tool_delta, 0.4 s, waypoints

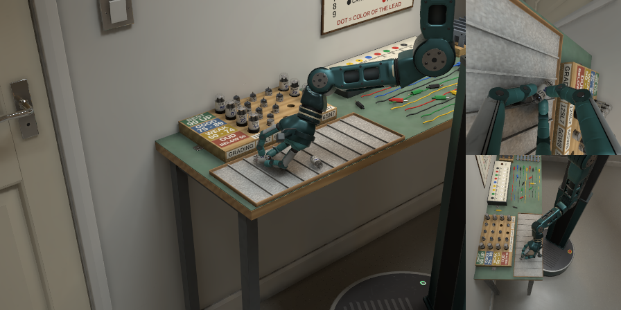R 51 827 1441, -65 71 25, -17 -46 87, 19, tips 0 -21 151, 12 7 149, -16 10 151. Base. Camera 859, -2 49 87, 100 4 0

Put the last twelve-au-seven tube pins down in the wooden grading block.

R496541460513488468499t500502500i503502501m501499499 B500500500
